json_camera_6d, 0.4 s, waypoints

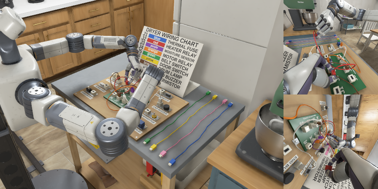R 71 -62 1207, 55 22 81, -70 -40 59, 4, tips 16 33 124, 16 60 126, 7 44 65, -10 42 58, -22 41 53. L -73 -73 1341, -41 90 12, -70 -40 59, 4, tips 16 -33 124, 16 -59 126, 7 -45 63, -11 -43 56, -22 -42 51. Base. Camera 789, -2 -82 -57
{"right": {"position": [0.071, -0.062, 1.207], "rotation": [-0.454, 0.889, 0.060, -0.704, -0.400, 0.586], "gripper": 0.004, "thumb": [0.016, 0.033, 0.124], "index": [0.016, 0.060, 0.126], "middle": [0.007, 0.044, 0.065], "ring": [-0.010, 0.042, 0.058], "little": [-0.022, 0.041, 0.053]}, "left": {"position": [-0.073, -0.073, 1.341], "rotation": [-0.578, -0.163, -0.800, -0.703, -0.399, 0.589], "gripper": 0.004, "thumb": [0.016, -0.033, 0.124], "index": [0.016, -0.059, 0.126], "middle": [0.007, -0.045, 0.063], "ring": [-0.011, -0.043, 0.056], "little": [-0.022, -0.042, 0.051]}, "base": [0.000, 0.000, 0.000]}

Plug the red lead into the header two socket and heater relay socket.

{"right": {"position": [0.075, -0.061, 1.205], "rotation": [-0.443, 0.894, 0.070, -0.703, -0.395, 0.591], "gripper": 0.000, "thumb": [0.016, 0.038, 0.123], "index": [0.017, 0.055, 0.124], "middle": [0.007, 0.044, 0.066], "ring": [-0.010, 0.042, 0.057], "little": [-0.021, 0.041, 0.052]}, "left": {"position": [-0.073, -0.063, 1.348], "rotation": [-0.579, -0.160, -0.799, -0.704, -0.397, 0.589], "gripper": 0.000, "thumb": [0.017, -0.045, 0.120], "index": [0.018, -0.046, 0.121], "middle": [0.007, -0.045, 0.063], "ring": [-0.010, -0.043, 0.056], "little": [-0.022, -0.042, 0.051]}, "base": [0.000, 0.000, 0.000]}
